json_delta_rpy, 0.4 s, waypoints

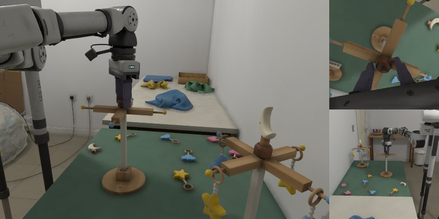R 559 9 275, 0 -1 -100, -71 70 -1, 43. Base. Camera 815 -581 456, -21 93 -30, 97 23 5

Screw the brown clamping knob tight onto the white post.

{"arm": {"position": {"x": -0.2, "y": 0.0, "z": -0.8}, "rotation": {"roll": 0.0, "pitch": 0.0, "yaw": -1.0}, "grip": 0.00}, "base": {"forward": -0.1, "left": 0.2, "turn_left": 0.0}}
